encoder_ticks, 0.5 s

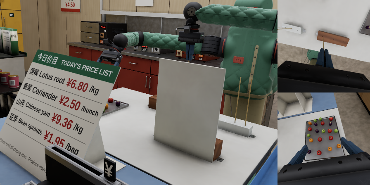R joints 108 87 -105 109 68 -53 -146, 765 -647 178, 70 -5 -71, -8 -100 0, 110. L joints 108 10 -89 90 -73 94 -108, 703 -192 295, -1 2 -100, -16 -99 -2, 3. Torso joints 610. Base. Camera 1924 207 476, -84 -46 -28, -49 87 5
3279,3041,852,3290,2826,1448,384,110,3276,2159,1034,3077,1223,3122,820,3,610,0,0,2048

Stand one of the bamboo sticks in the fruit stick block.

3279,3040,852,3291,2824,1447,386,110,3272,2031,1038,2981,1216,3106,852,0,611,0,0,2048
